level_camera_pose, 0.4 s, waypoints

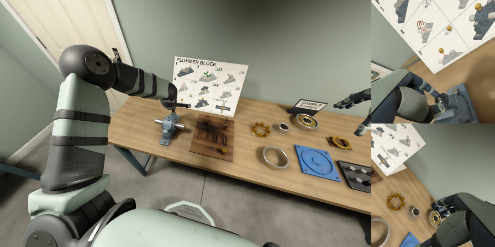R 441 254 219, 0 100 0, 25 0 97, 81, tips 13 -10 103, 18 89 104, 3 90 105, -11 90 102. L -72 512 488, 0 100 -1, 16 -1 -99, 3, tips 14 -28 103, 14 -52 104, 6 -36 60, -8 -34 53. Base. Head 14 52. Camera 598, 0 79 62, 100 0 0
R610563305500600500525500597081t500500500i500500500m500500500r500500500 L482628372500600499516499401003t500500500i500500500m500500500r500500500 B500500500 E500500

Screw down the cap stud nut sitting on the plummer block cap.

L482628372501600499427500431000t501476489i504525489m500500496r500500497 B499499500
